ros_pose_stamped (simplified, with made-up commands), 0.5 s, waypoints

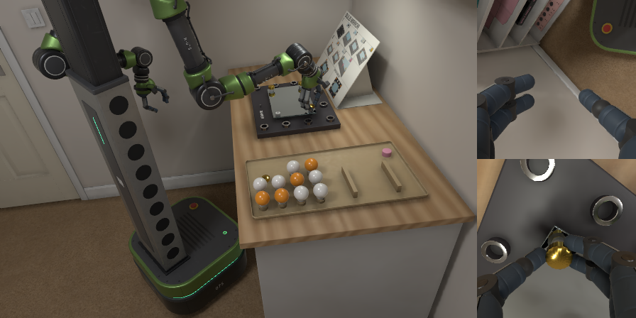R 532 -353 866, 0 0 -100, -100 2 0, 18, tips 0 -18 144, 12 16 146, -12 19 147. L 164 219 842, 39 0 -92, -92 0 -39, 46, tips 0 32 145, 12 -31 147, -12 -30 147. Base. Camera -439 -1171 1594, 46 65 -61, 75 -65 -12
right_pose: {position: {x: 0.5324, y: -0.3531, z: 0.8661}, orientation: {x: 0.701, y: -0.713, z: -0.002, w: 0.000}}
right_gripper: {position: 0.0184}
right_thumb: {thumb_x: 0.0000, thumb_y: -0.0180, thumb_z: 0.1443}
right_index: {index_x: 0.0115, index_y: 0.0162, index_z: 0.1464}
right_middle: {middle_x: -0.0115, middle_y: 0.0188, middle_z: 0.1467}
left_pose: {position: {x: 0.1638, y: 0.2192, z: 0.8418}, orientation: {x: -0.692, y: 0.694, z: -0.141, w: 0.141}}
left_gripper: {position: 0.0456}
left_thumb: {thumb_x: 0.0000, thumb_y: 0.0321, thumb_z: 0.1455}
left_index: {index_x: 0.0115, index_y: -0.0306, index_z: 0.1466}
left_middle: {middle_x: -0.0115, middle_y: -0.0305, middle_z: 0.1468}
base: {forward: 0.0000, left: 0.0000, turn_left: 0.000}

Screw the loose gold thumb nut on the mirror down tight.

right_pose: {position: {x: 0.5329, y: -0.3509, z: 0.8670}, orientation: {x: 0.952, y: -0.306, z: 0.000, w: -0.003}}
right_gripper: {position: 0.0243}
right_thumb: {thumb_x: 0.0000, thumb_y: -0.0210, thumb_z: 0.1443}
right_index: {index_x: 0.0115, index_y: 0.0192, index_z: 0.1453}
right_middle: {middle_x: -0.0115, middle_y: 0.0218, middle_z: 0.1457}
left_pose: {position: {x: 0.1641, y: 0.2194, z: 0.8418}, orientation: {x: -0.693, y: 0.694, z: -0.141, w: 0.140}}
left_gripper: {position: 0.0457}
left_thumb: {thumb_x: 0.0000, thumb_y: 0.0328, thumb_z: 0.1459}
left_middle: {middle_x: -0.0115, middle_y: -0.0309, middle_z: 0.1465}
base: {forward: -0.0001, left: -0.0001, turn_left: 0.000}
